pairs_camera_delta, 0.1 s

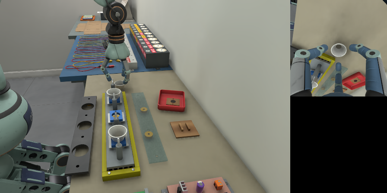R -107 -80 810, 0 85 53, 98 -9 16, 64, tips 0 -40 146, 35 20 147, -35 20 147. Base. Camera 414, 1 -85 -52

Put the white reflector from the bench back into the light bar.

position x=+0 y=+2 z=+1 grip=-1 thumb thumb_x=+0 thumb_y=+1 thumb_z=+0 index index_x=+0 index_y=+0 index_z=+0 middle middle_x=+0 middle_y=+0 middle_z=+0 | base forward=+0 left=+0 turn_left=+0.0
